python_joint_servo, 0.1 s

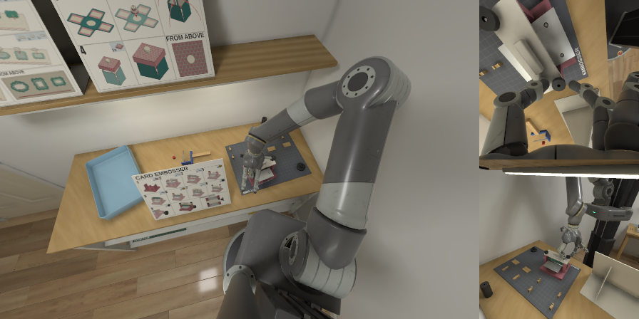R joints -1 50 40 122 -72 37 -113, 409 257 143, -1 1 -100, -98 -19 1, 36, tips 0 -31 176, 30 123 159, 0 29 178, -30 125 157. Torso joints 927. Base. Head 20 61. Camera 2 177 979, 46 17 -87, 35 -94 0
arm.servo_j([-0.012, 0.866, 0.693, 2.134, -1.262, 0.653, -1.970])
arm.gripper.move(0.036)
arm.move_thumb(0.000, -0.031, 0.176)
arm.move_index(0.030, 0.123, 0.159)
arm.move_middle(0.000, 0.029, 0.178)
arm.move_ring(-0.030, 0.125, 0.157)
torso.move(0.927)
base.move(0.000, 0.000, 0.000)
head.move(0.353, 1.058)

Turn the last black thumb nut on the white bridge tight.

arm.servo_j([-0.011, 0.863, 0.692, 2.137, -1.263, 0.651, -1.969])
arm.gripper.move(0.037)
arm.move_index(0.030, 0.125, 0.156)
